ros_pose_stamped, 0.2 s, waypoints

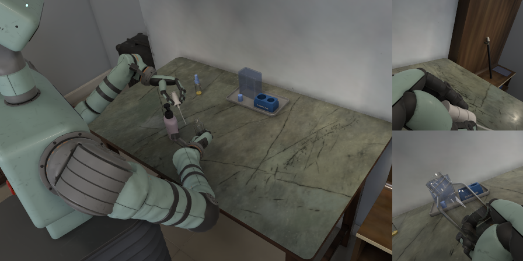R 478 131 79, 27 89 -37, 96 -27 4, 0, tips -6 14 97, 17 29 65, 5 24 60. L 421 133 253, -23 -80 -55, -96 27 1, 14, tips 14 -25 104, 17 -51 105, 4 -52 105. Base. Camera -11 -693 887, 39 66 -64, 79 -60 -14
right_pose: {position: {x: 0.4783, y: 0.1313, z: 0.0791}, orientation: {x: -0.654, y: -0.508, z: -0.456, w: 0.325}}
right_gripper: {position: 0.0000}
right_thumb: {thumb_x: -0.0063, thumb_y: 0.0139, thumb_z: 0.0974}
right_index: {index_x: 0.0171, index_y: 0.0289, index_z: 0.0650}
right_middle: {middle_x: 0.0046, middle_y: 0.0240, middle_z: 0.0599}
left_pose: {position: {x: 0.4210, y: 0.1331, z: 0.2531}, orientation: {x: 0.533, y: -0.700, z: 0.284, w: 0.380}}
left_gripper: {position: 0.0143}
left_thumb: {thumb_x: 0.0137, thumb_y: -0.0249, thumb_z: 0.1042}
left_index: {index_x: 0.0172, index_y: -0.0513, index_z: 0.1047}
left_middle: {middle_x: 0.0040, middle_y: -0.0523, middle_z: 0.1050}
base: {forward: 0.0000, left: 0.0000, turn_left: 0.000}

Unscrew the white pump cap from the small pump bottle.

right_pose: {position: {x: 0.4603, y: 0.1574, z: 0.0691}, orientation: {x: -0.685, y: -0.532, z: -0.405, w: 0.290}}
right_gripper: {position: 0.0020}
right_thumb: {thumb_x: -0.0059, thumb_y: 0.0143, thumb_z: 0.0976}
right_index: {index_x: 0.0164, index_y: 0.0298, index_z: 0.0590}
right_middle: {middle_x: 0.0045, middle_y: 0.0267, middle_z: 0.0541}
left_pose: {position: {x: 0.4171, y: 0.1611, z: 0.2331}, orientation: {x: 0.487, y: -0.647, z: 0.352, w: 0.469}}
left_gripper: {position: 0.0005}
left_thumb: {thumb_x: 0.0144, thumb_y: -0.0404, thumb_z: 0.0991}
left_index: {index_x: 0.0168, index_y: -0.0442, index_z: 0.1026}
left_middle: {middle_x: 0.0034, middle_y: -0.0456, middle_z: 0.1027}
base: {forward: -0.0005, left: 0.0008, turn_left: 0.000}
